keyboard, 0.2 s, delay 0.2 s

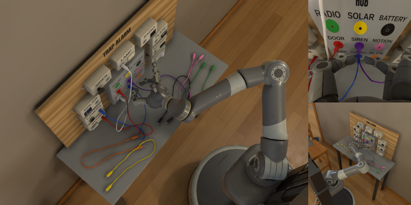R -40 1336 632, -71 39 58, 63 -1 78, 19, tips 0 -22 158, 30 123 158, 0 20 160, -30 121 160. Base. Camera 1490, 2 92 38, 100 -3 0

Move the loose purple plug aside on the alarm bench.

> d47 r12 s15 k3 q1 l5 x2 thumb 0 1 -1
